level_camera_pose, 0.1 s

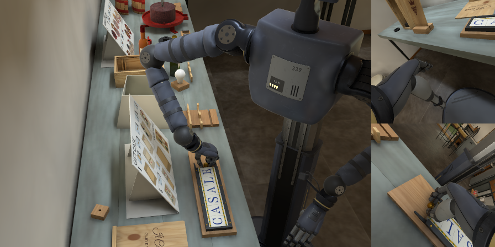R 83 1145 1224, 0 100 0, 91 0 41, 20, tips 16 29 124, 24 65 126, 6 64 125, -10 42 57, -22 41 52. L 382 1189 921, -27 95 16, 53 1 85, 96, tips 15 12 123, 21 -106 124, 4 -106 125, -12 -107 122, -28 -104 102. Base. Camera 1960, 0 61 79, 100 0 0
R521786556500600500591500541020t500500500i500500500m500500500r500500500l500500500 L596797480473595516553501585096t500500500i500500500m500500500r500500500l500500500 B500500500

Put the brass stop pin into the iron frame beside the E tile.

R521786556500600500591500541030t499494500i500503500m500503500r500499507l501499505
